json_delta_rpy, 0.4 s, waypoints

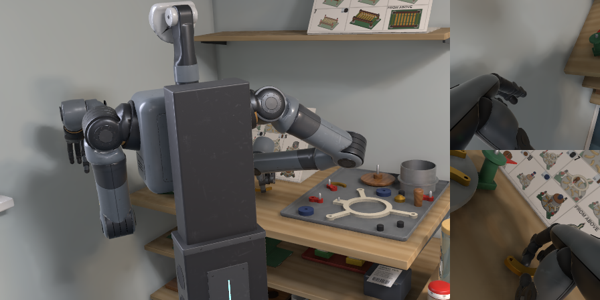R 432 -364 813, 0 1 -100, 85 -52 -1, 1, tips 17 33 107, 25 57 109, 6 45 64, -14 42 57. L 434 259 1027, 0 0 -100, -100 0 0, 96, tips 17 13 122, 29 -106 123, 6 -107 125, -18 -107 121. Base. Camera -1263 365 1530, 91 -31 -29, -35 -94 -7

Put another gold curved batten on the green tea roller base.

{"right": {"position": {"x": 34.9, "y": 43.3, "z": 37.9}, "rotation": {"roll": 0.1, "pitch": -0.1, "yaw": -3.7}, "grip": 0.00, "thumb": {"thumb_x": 1.1, "thumb_y": 5.8, "thumb_z": -2.2}, "index": {"index_x": 0.1, "index_y": -5.5, "index_z": -3.0}, "middle": {"middle_x": 0.0, "middle_y": 0.2, "middle_z": -0.1}, "ring": {"ring_x": 0.1, "ring_y": 0.2, "ring_z": -0.2}}, "left": {"position": {"x": -0.1, "y": 0.1, "z": -0.1}}, "base": {"forward": 0.0, "left": -0.1, "turn_left": 0.0}}
